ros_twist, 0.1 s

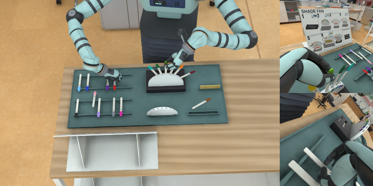R 493 -225 18, 1 0 -100, -18 98 0, 1, tips 14 28 91, 15 46 92, 6 37 57. L 495 45 208, -13 -72 -68, -99 6 13, 0, tips 13 -34 104, 18 -45 102, 4 -45 101. Base. Camera 1625 192 1605, -56 -14 -82, -17 98 -6

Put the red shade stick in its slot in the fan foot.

right_twist: {linear: {x: 0.000, y: 0.000, z: 0.000}, angular: {x: 0.00, y: 0.00, z: 0.00}}
right_gripper: {position: 0.001}
right_thumb: {thumb_x: 0.000, thumb_y: 0.000, thumb_z: 0.000}
right_index: {index_x: 0.000, index_y: 0.000, index_z: 0.000}
right_middle: {middle_x: 0.000, middle_y: 0.000, middle_z: 0.000}
left_twist: {linear: {x: 0.001, y: -0.001, z: -0.034}, angular: {x: 0.00, y: 0.00, z: 0.00}}
left_gripper: {position: 0.000}
left_thumb: {thumb_x: 0.000, thumb_y: 0.000, thumb_z: 0.000}
left_index: {index_x: 0.000, index_y: 0.000, index_z: 0.000}
left_middle: {middle_x: 0.000, middle_y: 0.000, middle_z: 0.000}
cmd_vel: {linear: {x: 0.000, y: 0.000}, angular: {z: 0.00}}
